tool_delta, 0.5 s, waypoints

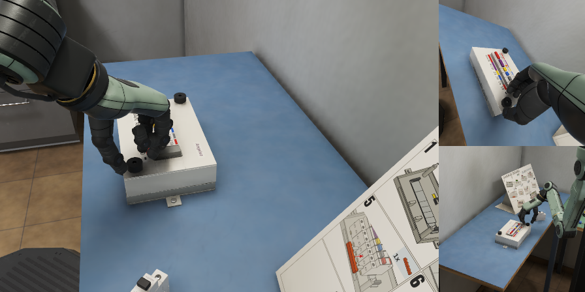R -122 358 434, 0 100 0, 62 0 78, 36, tips 18 30 149, 32 85 150, 8 85 149, -13 49 75. Base. Camera 451, 2 61 79, 100 -3 0

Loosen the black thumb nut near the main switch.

R540589477501500564498t500499500i499498500m500498500r500500504
